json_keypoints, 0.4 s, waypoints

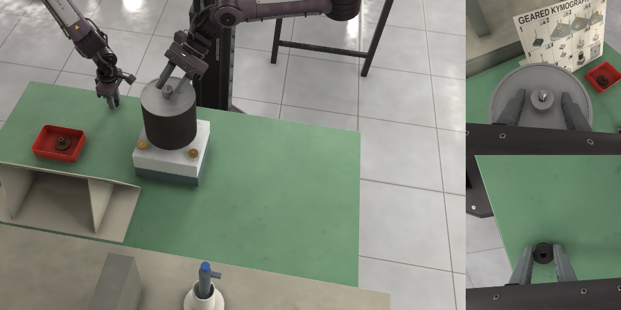R 310 -264 775, 0 0 -100, 100 -8 0, 28. L 498 1 1082, 61 -43 -67, -58 -81 -1, 51. Base. Camera 1376 309 2025, -59 -8 -80, -18 98 4
{"right": {"points": [309.8, -264.2, 895.3, 286.0, -262.1, 775.3, 333.4, -266.0, 775.2]}, "left": {"points": [424.9, 52.0, 1161.6, 477.8, -28.1, 1081.6, 518.7, 29.3, 1082.1]}, "base": [0.0, 0.0, 0.000]}

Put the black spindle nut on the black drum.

{"right": {"points": [310.1, -264.2, 906.4, 292.0, -262.6, 786.4, 328.0, -265.6, 786.4]}, "left": {"points": [418.0, 56.9, 1169.4, 471.0, -23.3, 1089.3, 511.8, 34.2, 1089.9]}, "base": [-0.1, 0.0, 0.000]}
